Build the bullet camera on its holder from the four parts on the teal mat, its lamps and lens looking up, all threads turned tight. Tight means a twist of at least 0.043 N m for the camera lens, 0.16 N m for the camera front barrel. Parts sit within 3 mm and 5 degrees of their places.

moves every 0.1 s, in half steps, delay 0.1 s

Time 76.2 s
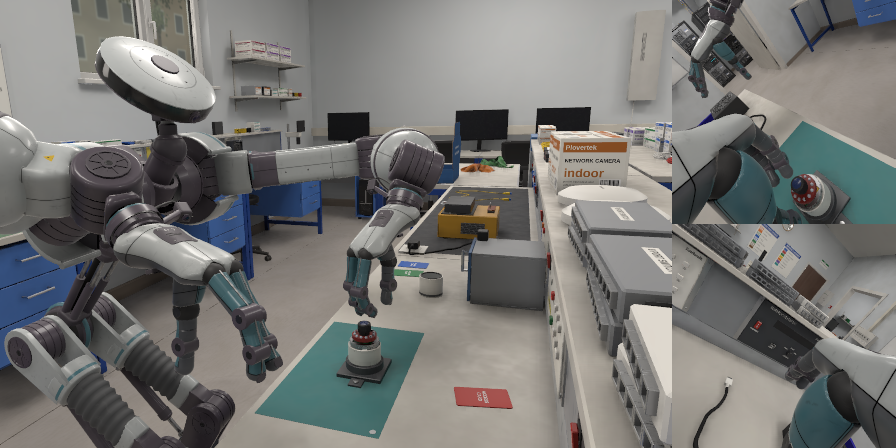C514 R464569374522595476578469445119t521486652i530630654m506630654e320499378 L513582458508600495561499579043t521474654i533410655m509410655e522533591

L529492587473452486500t500512500i500488500m500489500e457484651
L529494590476452490500t500510500m500492500
L531496591479450493500
L531498591482450500500
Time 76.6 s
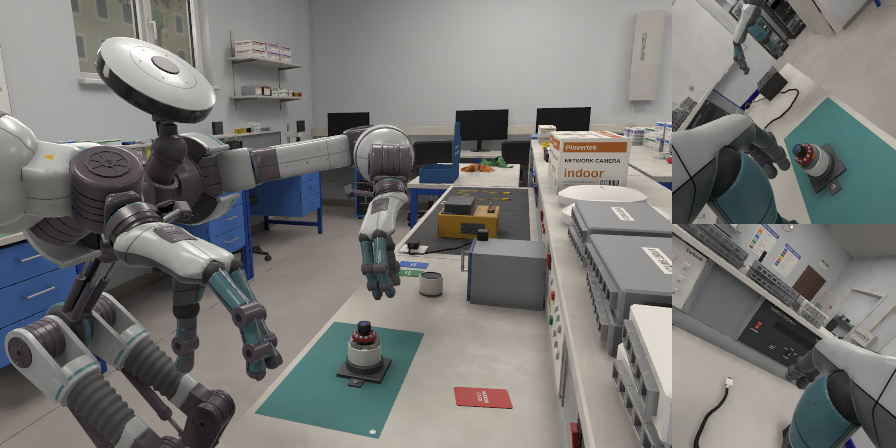C514 R464568374522595476578469446119t521486652i530630654m506630654e320499378 L520581476523596483530510595070t521487654i533397655m509397655e513529623

L534500590486450501500e445512600
Re500498500 L536500591489448503500e445512588
L535498588490448506500e446518580
L535500588490448506500e448520570
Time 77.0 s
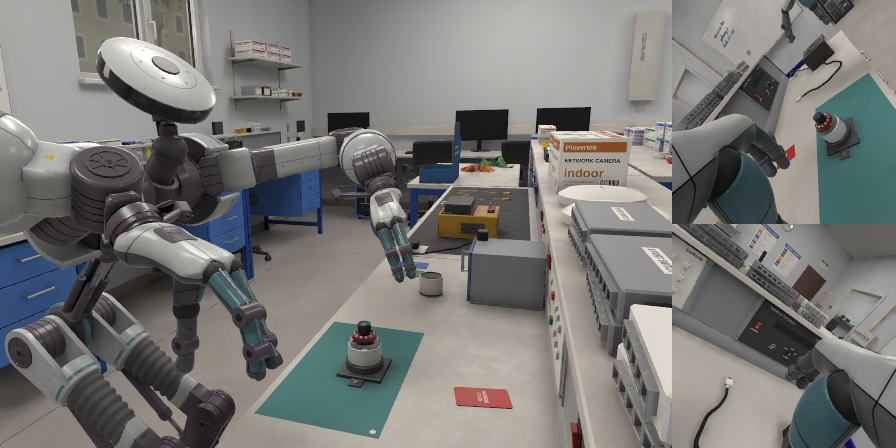C514 R464568374522595476578468446119t521486652i530630654m506630654e320499378 L529580498529594482487523597074t521490654i533395655m509395655e499533649

Re499508497 L537502589490448506500
L537504592492448507500
L537508592494448511500e455516546
L539510588494448515500e461504536
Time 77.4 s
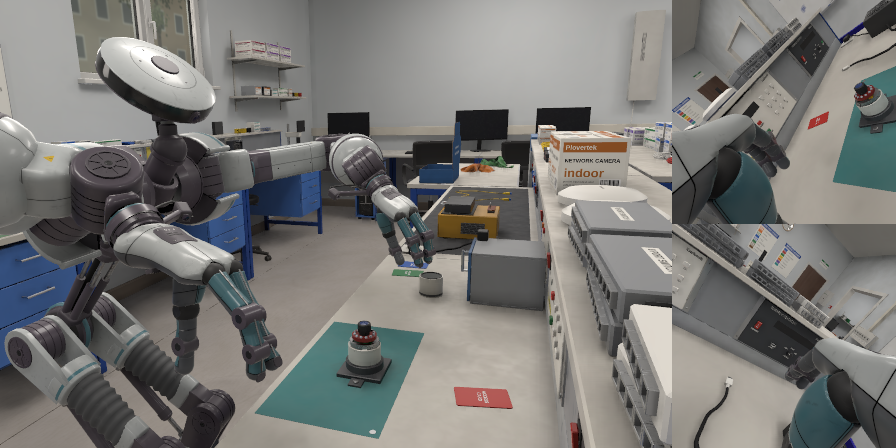C514 R464569374522595476578469445119t521486652i530630654m506630654e320500378 L537580518530594486451528582074t521490654i533395655m509395655e488537663

L537518585497448519500
L538524583500450522500
L539528581502450526500
L540530580506452528500
